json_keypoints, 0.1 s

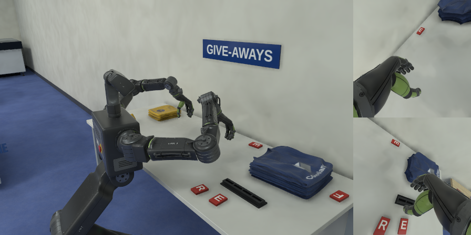R 486 -198 250, -13 1 -99, 99 0 -13, 60, tips 15 10 124, 21 85 125, 4 84 125, -12 84 122, -27 87 109. L 486 197 243, -13 -1 -99, -99 1 13, 59, tips 15 -10 124, 21 -84 126, 4 -84 125, -13 -84 121, -27 -87 109. Base. Camera -249 -1300 828, 39 86 -34, 90 -42 -3
{"right": {"points": [501.0, -198.4, 368.7, 446.1, -197.8, 254.8, 525.0, -197.6, 244.6], "thumb": [14.9, 9.7, 124.2], "index": [21.3, 84.6, 124.9], "middle": [3.9, 83.9, 124.9], "ring": [-12.5, 84.4, 121.7], "little": [-27.1, 87.0, 109.5]}, "left": {"points": [501.9, 197.9, 361.6, 446.5, 197.2, 248.0, 525.0, 196.7, 237.4], "thumb": [14.9, -9.7, 124.4], "index": [21.0, -83.9, 125.6], "middle": [3.7, -83.8, 125.4], "ring": [-12.9, -84.2, 121.5], "little": [-27.2, -87.0, 109.2]}, "base": [0.0, 0.0, 0.000]}

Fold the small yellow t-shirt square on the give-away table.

{"right": {"points": [501.2, -199.0, 368.3, 446.1, -198.2, 254.5, 525.4, -197.9, 244.2], "index": [21.3, 84.7, 124.9], "middle": [3.9, 83.4, 125.0], "ring": [-12.4, 83.8, 121.7], "little": [-27.0, 86.9, 109.5]}, "left": {"points": [502.2, 197.0, 361.5, 446.8, 196.8, 247.9, 525.1, 196.3, 237.2], "thumb": [14.9, -9.9, 124.4], "index": [21.0, -83.4, 125.6], "middle": [3.8, -83.5, 125.4], "ring": [-12.8, -84.4, 121.5], "little": [-27.1, -86.9, 109.2]}, "base": [-36.2, 33.7, 0.063]}
